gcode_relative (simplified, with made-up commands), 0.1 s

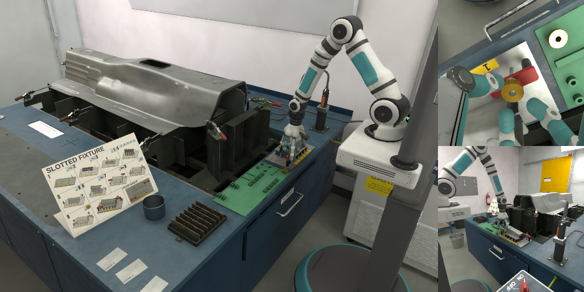R 468 -55 107, 1 0 -100, 99 14 1, 32, tips 0 -26 147, 113 -36 129, 16 21 147, -16 13 144, -113 -36 129. Base. Camera -166 1357 996, 54 -68 -50, -78 -62 0

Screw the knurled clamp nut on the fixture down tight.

G91 G1 X0.4 Y-0.3 Z1.0 A-1.8 B-0.1 C2.0 S40.2
M100 (ring) -2.1 0.6 0.1
